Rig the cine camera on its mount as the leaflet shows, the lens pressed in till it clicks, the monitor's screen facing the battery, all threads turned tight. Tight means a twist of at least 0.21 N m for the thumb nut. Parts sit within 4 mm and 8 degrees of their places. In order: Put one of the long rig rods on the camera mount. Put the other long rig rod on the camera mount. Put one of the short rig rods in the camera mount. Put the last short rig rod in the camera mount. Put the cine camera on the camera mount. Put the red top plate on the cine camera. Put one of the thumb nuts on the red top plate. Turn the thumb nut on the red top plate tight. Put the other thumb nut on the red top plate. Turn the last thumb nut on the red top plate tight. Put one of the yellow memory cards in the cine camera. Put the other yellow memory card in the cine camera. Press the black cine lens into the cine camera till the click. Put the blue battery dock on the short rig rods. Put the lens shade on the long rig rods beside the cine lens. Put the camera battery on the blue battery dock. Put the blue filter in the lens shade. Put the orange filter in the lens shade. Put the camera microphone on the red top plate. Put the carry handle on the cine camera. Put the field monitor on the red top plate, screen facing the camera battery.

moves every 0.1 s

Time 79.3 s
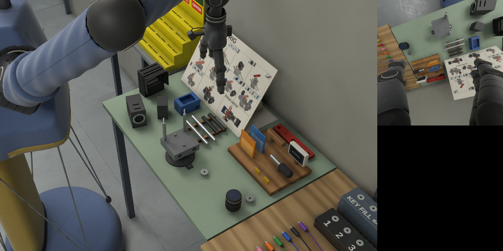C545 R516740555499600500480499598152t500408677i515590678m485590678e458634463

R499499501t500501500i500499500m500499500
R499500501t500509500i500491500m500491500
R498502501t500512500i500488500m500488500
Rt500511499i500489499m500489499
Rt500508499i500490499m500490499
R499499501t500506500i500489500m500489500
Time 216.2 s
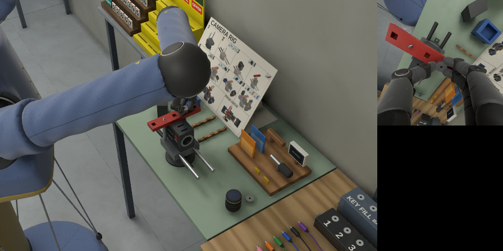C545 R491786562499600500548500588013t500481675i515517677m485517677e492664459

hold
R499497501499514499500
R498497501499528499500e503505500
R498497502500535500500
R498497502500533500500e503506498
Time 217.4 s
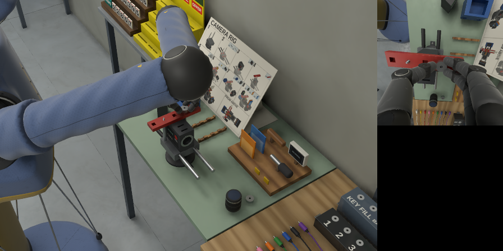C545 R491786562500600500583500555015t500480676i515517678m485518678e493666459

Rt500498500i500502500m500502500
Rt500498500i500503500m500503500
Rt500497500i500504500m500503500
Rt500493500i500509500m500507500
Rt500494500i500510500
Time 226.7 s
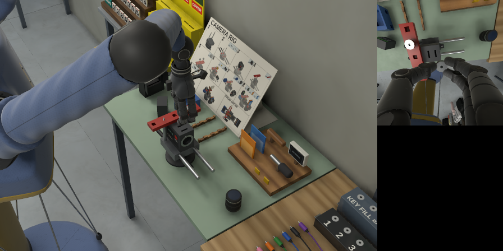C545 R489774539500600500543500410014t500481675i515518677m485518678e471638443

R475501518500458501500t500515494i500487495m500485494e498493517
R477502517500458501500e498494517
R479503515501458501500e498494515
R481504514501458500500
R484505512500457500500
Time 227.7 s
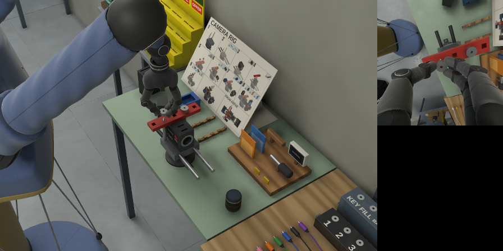C545 R473779551499600500598501518014t500481675i515518677m485518678e469632459

hold
hold
hold
hold
R498507501500497499500
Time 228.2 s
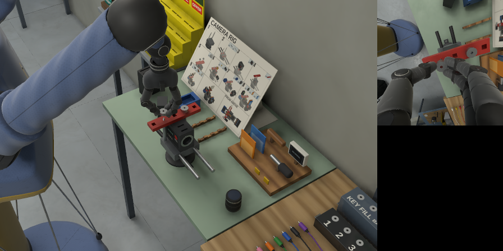C545 R473779551499600500598501518014t500481675i515518677m485518678e469632458

R498515502500494498500
R498516502500495498500
R498510502
R498505501
hold
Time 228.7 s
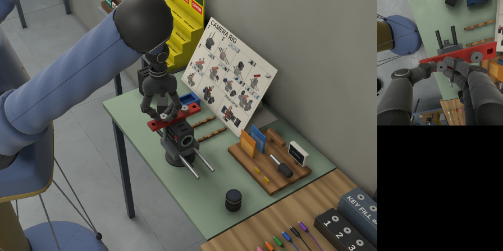C545 R473785551501600501597499524014t500481675i515517677m485518677e472635462

hold
R498500502500519500500
R498500502500539500500e506507501
R499500503500550500500
R499500503500550500500
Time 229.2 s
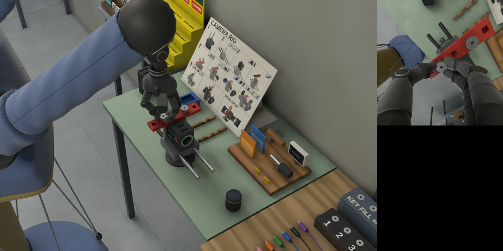C545 R473785552501600499596498472014t500481675i515517677m485518678e474636462

R499500503500551500500e508510499
R499500503500552500500
R499500503500552500500
R500500503500552500500e509512496
R500500503500552500500
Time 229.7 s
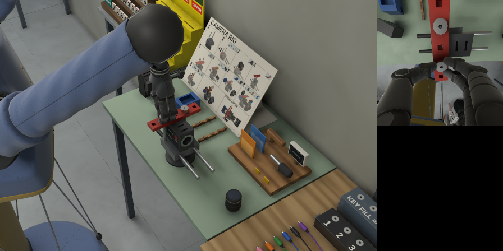C545 R474785552500600498537498407014t500481675i515517677m485518678e477641461

R500500502500553499500e508511496
R500500502500553499500
R500500502500552500500e509512493
R500500502500553500500
R500500501500552499500i500489496m500484493e508512492
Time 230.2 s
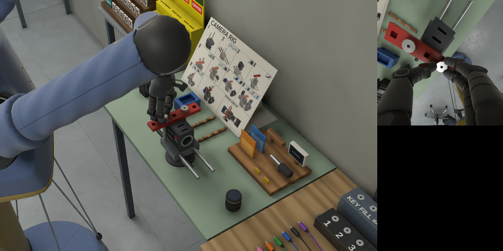C545 R474786552498600498446497416014t500481675i515518677m485518678e481646459

R500500501500553499500
R500500501500552499500e508513490
R500500501500551500500
R499500501500551500500e506511491
R499500501500551500500
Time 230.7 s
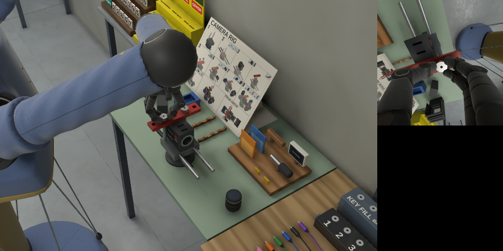C545 R475786552497600499401497490014t500481675i515518677m485517677e484652455

R499500501500551499500
R499500501500551499500e506511491
R498500501500550499500
R498500501500550500500e505509492
R498500501500550500500
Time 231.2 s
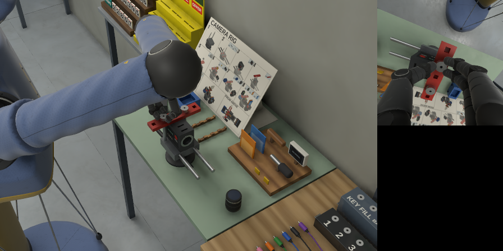C545 R474786551498600501430498571014t500481676i515517677m485517677e487657451

R498500501500550499500e506510492
R498500501500550499500e504508495
R498500501500551500500
R498500501500551500500
R497500501500551500500e504508497
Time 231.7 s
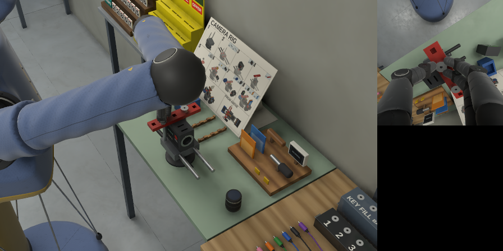C545 R474786551499600501512499599014t500480676i515517677m485517677e489661450

R497500502500550499500
R497500502500550499500
R497500502500543500500m500486495e504507499
R498500502501524500500
R498500502500509500500
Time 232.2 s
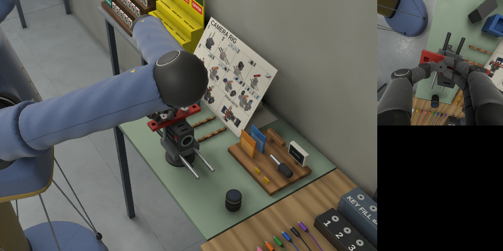C545 R473786551501600501570499571014t500481676i515517677m485517677e490662450

hold
R498500501500500500500
Rt500510497i500494498m500491497
R498499501500502500500t500502500i500499500m500498500
Rt500499500i500501500m500501500
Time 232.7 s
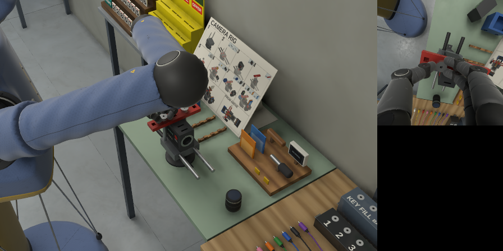C545 R473786551501600501572499570016t500480676i515518677m485518678e490663450

R498499502500500500500t500498500i500502500m500502500
R499498501500496500500t500497500i500503500m500503500
R499497501500491500500t500495500i500506500m500505500
R499496501500483500500t500494500i500506501m500506500
R499495501499469500500t500496500i500505501e497494500
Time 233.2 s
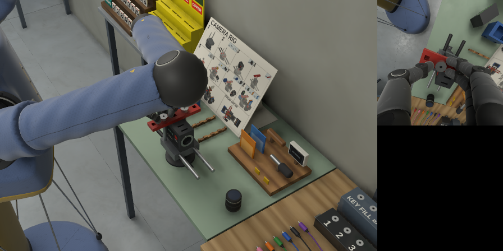C545 R473785551500600501558499582029t500473676i515524677m485525678e490662450

R500494500498457501500e495491502
R500496501498451501500e496492502
R501498501499450500500i500501500e496494501
R501499501500450500500
R500499501500450500500e497494499
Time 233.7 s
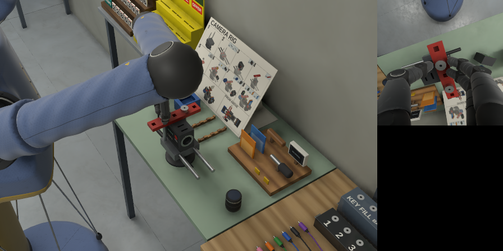C545 R474784551499600500473500596031t500472676i515526678m485526678e487658451

R500499501500450500500
R500498502500450500500e496493501
R500499502500450500500
R500499502500450500500e496493502
R499499502500449500500
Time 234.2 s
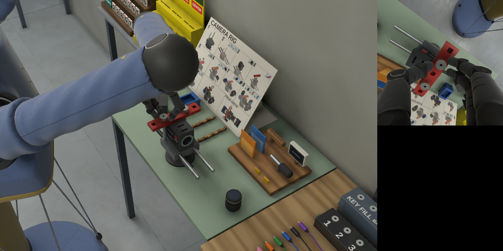C545 R475784552499600500408499538031t500472676i515526678m485526678e485654453

R499499502500449500500e496493502
R498499502500450500500
R498499502500450500500e496493503
R498499502500450500500
R498499502500449500500e495492503
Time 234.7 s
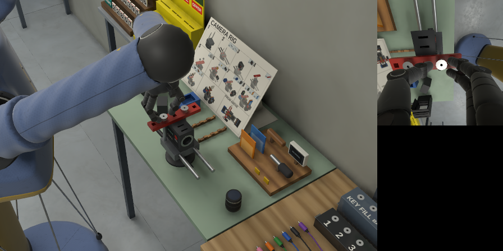C545 R474784552499600500413499450031t500472676i515526678m485526678e483649455

R498499502500450500500
R498498501500450500500e495492502
R498499501500449500500
R498499501500449500500e495493502
R497499502500450500500
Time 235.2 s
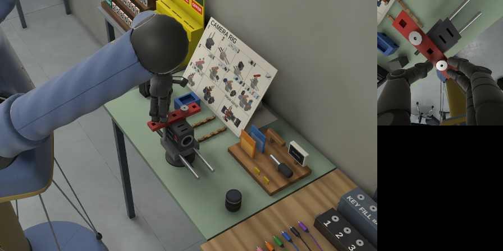C545 R474784553499600500485499401031t500472676i515526678m485526678e480645457

R497498501500449500500e494492502
R498499500500450500500
R498499500500450500500e494492501
R498499500500450500500
R498499500500450500500e494492502
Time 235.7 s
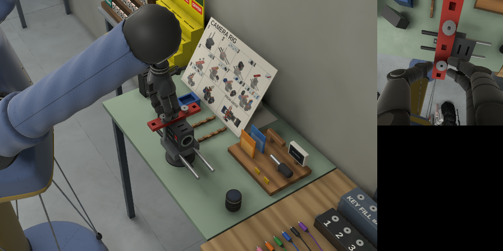C545 R473784552500600500569500428031t500472676i515526678m485526678e476640459

R497499500500450501500
R498498500500449500500e494492502
R498499499500450500500
R498499499500450500500e494493502
R499499499500458500500
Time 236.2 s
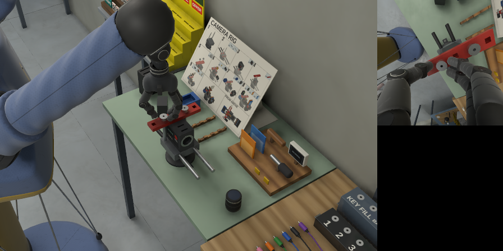C545 R473784552499600500600501509031t500472676i515526678m485526678e473636461

R499499500500477500500
R499499500
hold
hold
R499500501t500504500i500495500m500496500
R499502501
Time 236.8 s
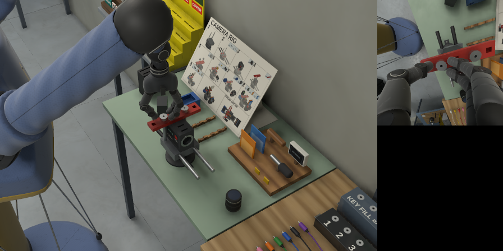C545 R473784552499600500598501521030t500473676i515525678m485526678e472635461

R499502500500501500500t500504500i500495500m500496500
R499500500500502500500t500504500i500495500m500496500
R499499501500504500500t500504500i500495500m500496500
R499499501500508500500t500504500i500495500m500496500
R499499502500523500500t500504500i500501500m500496500e503504500
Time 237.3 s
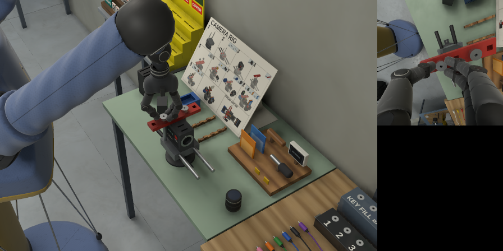C545 R473785552499600500599501514018t500479676i515519678m485520678e473636460

R499499502499538500500t500502499i500497499m500498499
R499499502499547500500t500509496i500492497m500494497
R499499502500549499500t500516493i500486495m500488495e508511495
R499499502500550499500t500518492i500485494m500486495
R499499502500551499500e507509496
